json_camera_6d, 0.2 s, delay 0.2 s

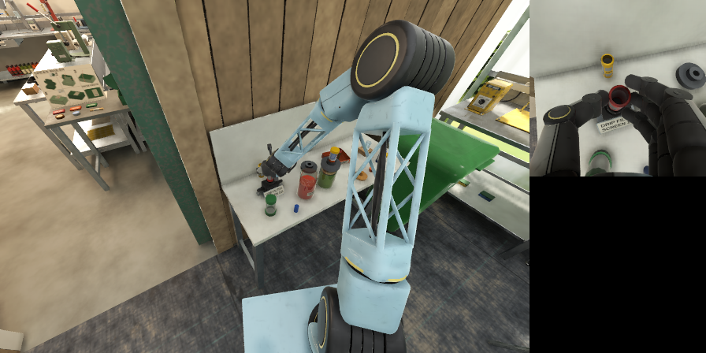R 29 -37 1030, -9 5 99, 98 -17 10, 29, tips 0 -25 176, 30 19 177, 0 27 179, -30 18 177. Camera 876, 0 -70 -72
{"arm": {"position": [0.029, -0.037, 1.030], "rotation": [-0.179, -0.983, 0.033, 0.980, -0.174, 0.101], "gripper": 0.029, "thumb": [0.000, -0.025, 0.176], "index": [0.030, 0.019, 0.177], "middle": [0.000, 0.027, 0.179], "ring": [-0.030, 0.018, 0.177]}}

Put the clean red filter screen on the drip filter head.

{"arm": {"position": [0.029, -0.029, 1.037], "rotation": [-0.179, -0.983, 0.033, 0.979, -0.175, 0.101], "gripper": 0.015, "thumb": [0.000, -0.020, 0.174], "index": [0.030, 0.019, 0.177], "middle": [0.000, 0.018, 0.177], "ring": [-0.030, 0.019, 0.177]}}
